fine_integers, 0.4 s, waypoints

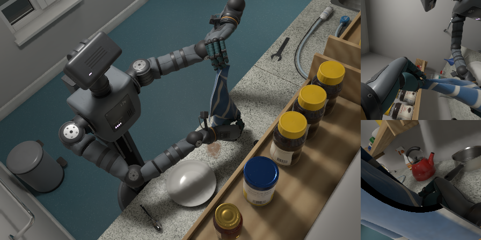R 453 303 1045, -25 88 -41, 96 28 0, 0, tips 15 43 125, 22 49 125, 5 46 125, -13 47 121, -28 49 110. L 395 272 1343, 52 -53 -67, 24 84 -48, 0, tips 14 -38 125, 22 -52 126, 3 -48 126, -13 -47 122, -28 -49 109. Camera 866 -317 2136, -45 36 -82, 76 64 -14
45273,30264,104474,-12537,-16706,-8162,0,1481,4270,12453,2196,4899,12527,541,4592,12495,-1294,4691,12114,-2762,4857,10962,39471,27165,134275,1100,24308,-7369,0,1436,-3807,12495,2195,-5219,12624,293,-4806,12551,-1292,-4674,12196,-2796,-4908,10917

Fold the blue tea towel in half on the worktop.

45362,28602,104812,-12784,-17081,-7963,0,2031,8037,10299,1815,2764,11473,571,3622,11917,-1292,4726,12112,-2754,4853,10961,40164,29785,133575,-45,24631,-7036,0,1997,-7810,10321,1859,-2835,11496,508,-3713,11904,-1286,-4749,12186,-2780,-4967,10913
